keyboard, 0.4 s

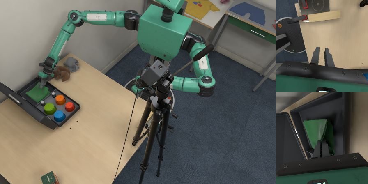R -592 1367 973, -37 77 -52, 44 63 64, 3. L 130 1192 823, 0 100 1, -77 0 -64, 16. Base. Camera 1418, 9 81 58, 99 -11 0

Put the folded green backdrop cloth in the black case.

R> d1 f12 w4 x2
